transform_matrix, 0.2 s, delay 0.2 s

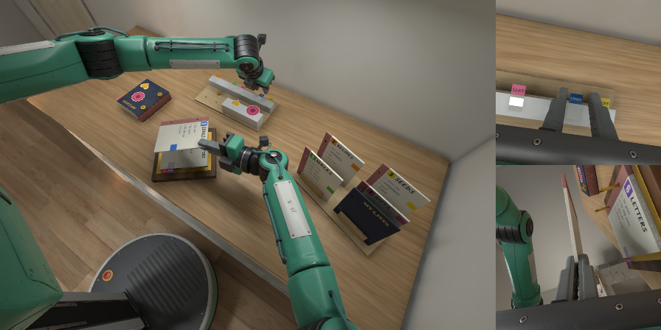R 507 16 128, -31 94 -12, -6 -15 -99, 3. L 823 89 70, 41 7 -91, 19 -98 1, 27. Base. Camera 344 -337 659, 33 36 -87, 70 -71 -3
right matrix: 0.947 -0.065 -0.315 0.507 0.303 -0.149 0.941 0.016 -0.108 -0.987 -0.121 0.128; gripper: 0.003
left matrix: 0.890 0.193 0.413 0.823 0.178 -0.981 0.074 0.089 0.419 0.008 -0.908 0.070; gripper: 0.027
base: 0.000 0.000 0.000

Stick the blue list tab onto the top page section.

right matrix: 0.946 -0.121 -0.301 0.493 0.285 -0.132 0.949 0.028 -0.154 -0.984 -0.091 0.095; gripper: 0.000
left matrix: 0.890 0.193 0.413 0.823 0.178 -0.981 0.075 0.089 0.420 0.007 -0.908 0.070
